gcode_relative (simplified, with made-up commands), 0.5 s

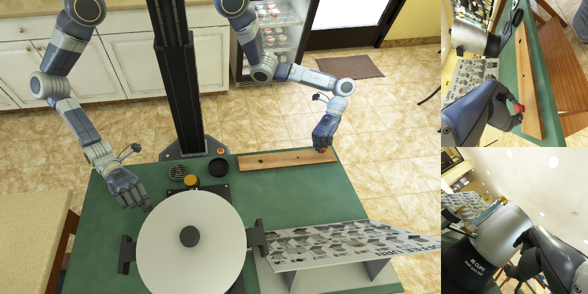R 569 -80 186, 68 41 -61, 40 50 77, 27, tips 15 18 124, 15 76 125, 6 43 74, -10 40 66, -22 39 60. L 334 558 55, 40 23 -89, -50 87 0, 11, tips 15 -28 124, 15 -62 125, 7 -45 62, -10 -42 56, -22 -42 51. Base. Camera 830 113 807, -59 4 -81, 10 100 -2

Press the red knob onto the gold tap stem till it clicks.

T1 G91 G1 X0.1 Y-0.3 Z-0.1 A0.0 B0.0 C0.0 S26.5
T2 G91 G1 X27.6 Y-97.0 Z36.3 A0.5 B0.2 C-4.8 S0.0
